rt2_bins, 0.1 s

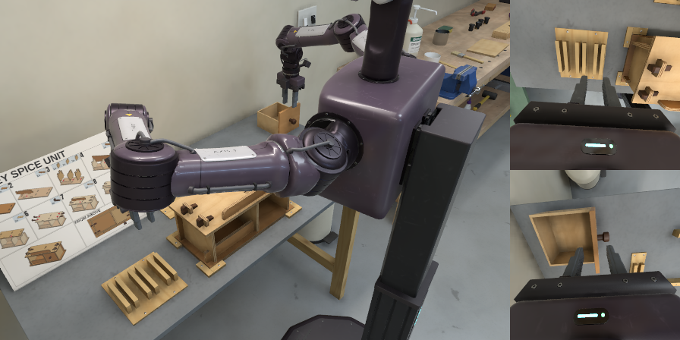R 568 -523 140, 0 0 -100, -98 17 0, 40. L 465 339 210, 0 0 -100, -19 -98 0, 26. Base. Camera -186 761 901, 47 -65 -60, -81 -58 -1

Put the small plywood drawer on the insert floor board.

0 128 128 119 128 128 128 163 128 128 128 128 128 128 195 128 128 128
